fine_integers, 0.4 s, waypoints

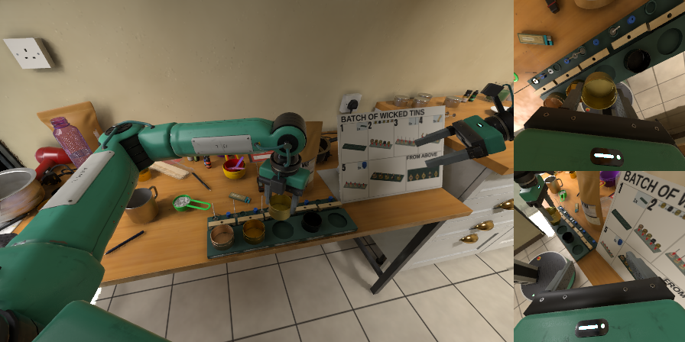R 697 -265 233, 3 77 -64, 100 -4 0, 100. L 502 76 119, -1 0 -100, -18 -98 0, 60. Base. Head 18 38. Camera 137 25 517, 75 24 -62, 31 -95 0
69691,-26529,23275,-17406,-16641,-8136,10000,50180,7622,11918,-31247,2831,87,6010,0,0,0,3129,6623

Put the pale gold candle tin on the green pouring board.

69707,-26447,23281,-17405,-16642,-8132,10000,50051,6181,6349,-31293,2845,33,5661,0,-3,1,3108,6626
